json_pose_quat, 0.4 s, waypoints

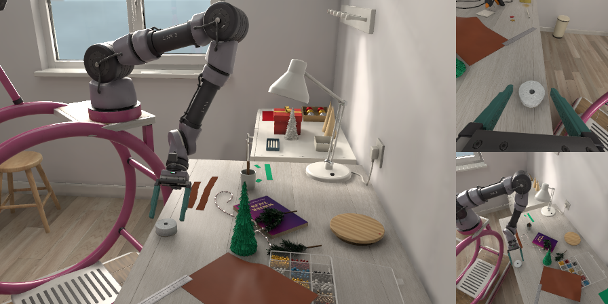R 173 -501 46, -57 -49 -66, -66 75 0, 80. Camera -338 -1429 646, 58 73 -36, 78 -63 -1
{"arm": {"position": [0.173, -0.501, 0.046], "rotation": [0.386, 0.322, -0.853, 0.143], "gripper": 0.080}}

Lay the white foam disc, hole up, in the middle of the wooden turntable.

{"arm": {"position": [0.163, -0.508, 0.022], "rotation": [0.385, 0.321, -0.853, 0.144], "gripper": 0.065}}
